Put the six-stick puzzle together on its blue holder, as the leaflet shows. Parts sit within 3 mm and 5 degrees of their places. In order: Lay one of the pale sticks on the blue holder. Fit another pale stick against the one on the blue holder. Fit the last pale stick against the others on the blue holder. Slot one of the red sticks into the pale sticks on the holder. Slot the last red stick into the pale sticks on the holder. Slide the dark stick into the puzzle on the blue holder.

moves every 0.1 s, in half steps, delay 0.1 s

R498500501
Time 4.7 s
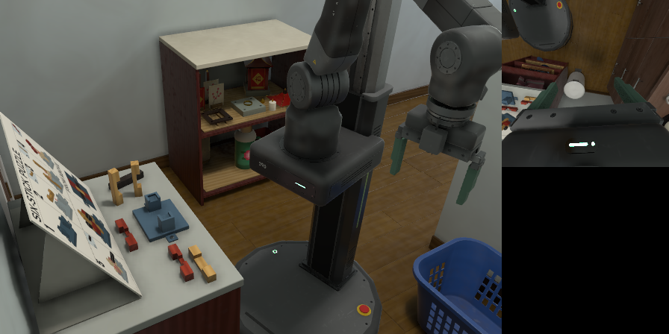C534 R579613410500600500573500431110e559509488

R490510502497506493500
R476526505492518480500
R458540508485530469500
R445548509479540465500
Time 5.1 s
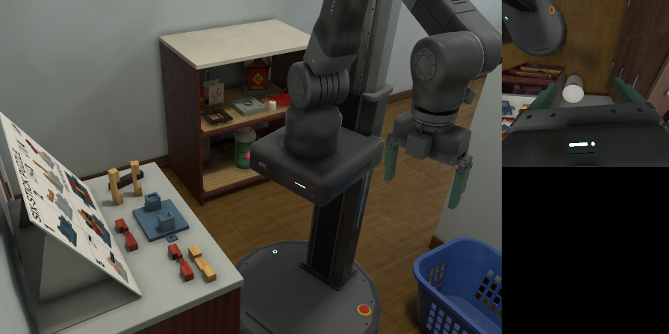C534 R576617410510599495565490425110e557508489

R441548509475548465500
R439544510474554468500
R437542510475558471500
R435538511475560476500
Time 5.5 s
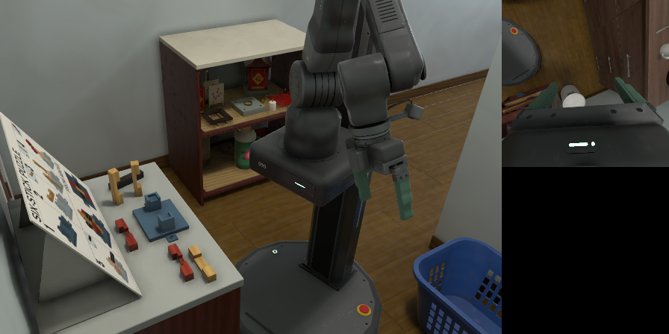C534 R563628412529591469527462412110e550506494

R433538510478562483500
R431538511482564488500
R430540514485566495500
R426540515489568500500
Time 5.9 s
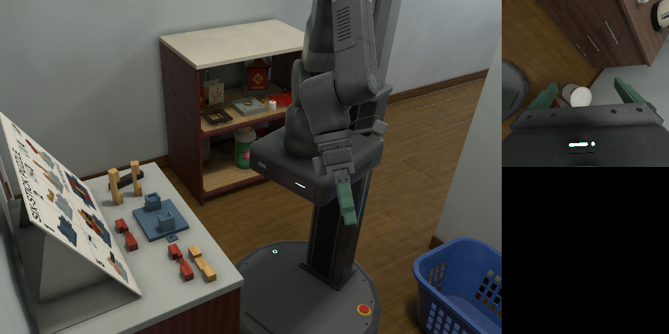C534 R548636414518581443478447418110e546506493

R436536513494558500500e489510463
R452528509499542503500e483508470
R462520507502534504500e489508474
R467518509501532502500
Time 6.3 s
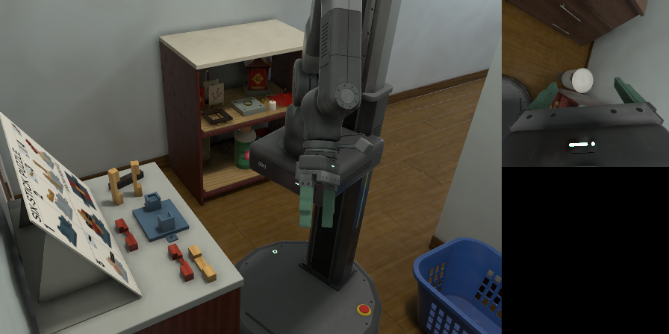C534 R535643417492578438449444435110e544508486

R463522511502538504460
R449528512505552507460
R438532517509564505460
R438530519511566506460
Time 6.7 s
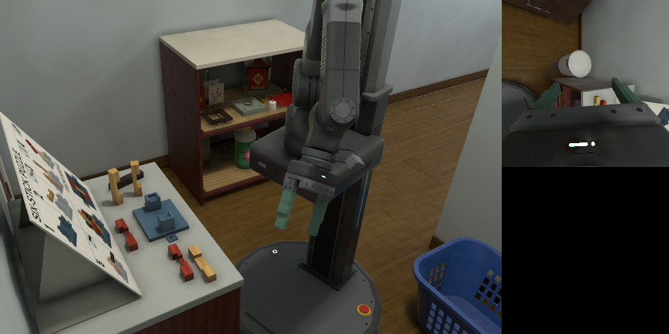C534 R525649419469579448431443455089e544511478

R446528520513566505460
R450524520513568505460
R454522519512568504460
R459518517510568503473
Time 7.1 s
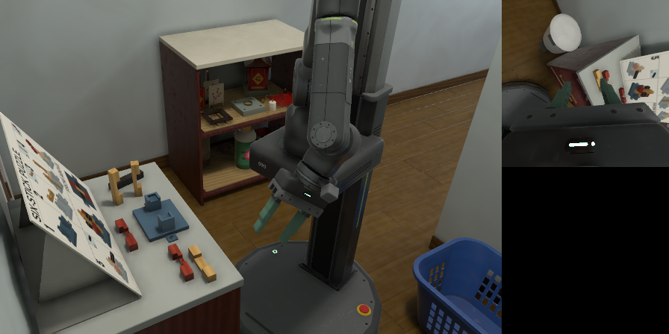C534 R513655423446581478419443489045e541516466

R463514515510568503500
R467512514508568503500
R470510512507568506500
R470508510505568507500
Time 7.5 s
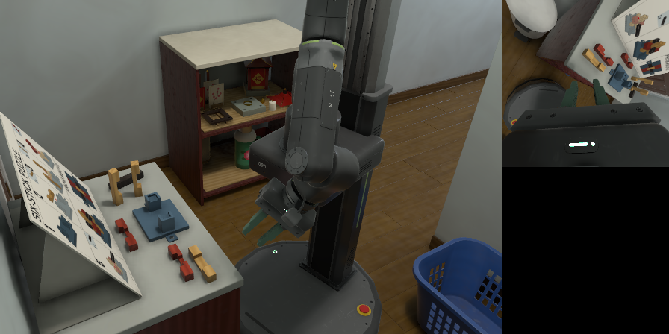C534 R505658426442580514425441528028e535523456

R469508508504566509500
R471508508502566514500
R473510507498564520500
R472512505494562526500
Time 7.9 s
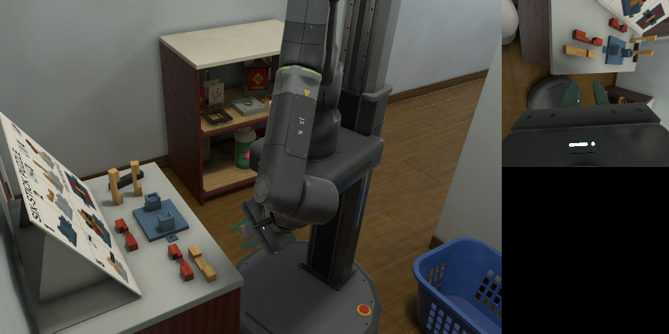C534 R498660428451575544454434559028e527532446

R475514502491560530500
R476518499486558534500
R477518496484554539500
R480516493482550542500
